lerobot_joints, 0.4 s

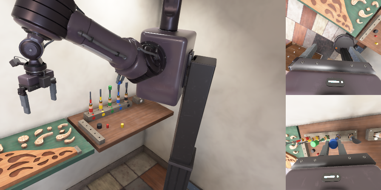R joints 49 83 -63 101 -60 -7 130, 469 -423 233, 28 8 -96, -41 -89 -19, 27. L joints 146 55 -143 116 -75 24 140, 426 306 400, 0 0 -100, 0 -100 0, 110. Torso joints 898. Base. Camera -122 764 765, 28 -86 -43, -93 -36 9
{"right_j1.pos": 48.9, "right_j2.pos": 83.0, "right_j3.pos": -62.9, "right_j4.pos": 101.3, "right_j5.pos": -59.9, "right_j6.pos": -7.3, "right_j7.pos": 130.3, "right_grip.pos": 25, "left_j1.pos": 146.2, "left_j2.pos": 55.3, "left_j3.pos": -143.5, "left_j4.pos": 116.0, "left_j5.pos": -74.5, "left_j6.pos": 24.0, "left_j7.pos": 139.7, "left_grip.pos": 100, "t1.pos": 898.4, "forward.pos": 0.0, "left.pos": 0.0, "turn_left.pos": 0.0}

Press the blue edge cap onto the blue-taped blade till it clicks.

{"right_j1.pos": 48.7, "right_j2.pos": 81.3, "right_j3.pos": -63.3, "right_j4.pos": 101.1, "right_j5.pos": -60.7, "right_j6.pos": -10.0, "right_j7.pos": 130.6, "right_grip.pos": 14, "left_j1.pos": 146.2, "left_j2.pos": 55.3, "left_j3.pos": -143.5, "left_j4.pos": 116.0, "left_j5.pos": -74.5, "left_j6.pos": 24.0, "left_j7.pos": 139.7, "left_grip.pos": 100, "t1.pos": 898.4, "forward.pos": 0.0, "left.pos": 0.0, "turn_left.pos": 0.0}
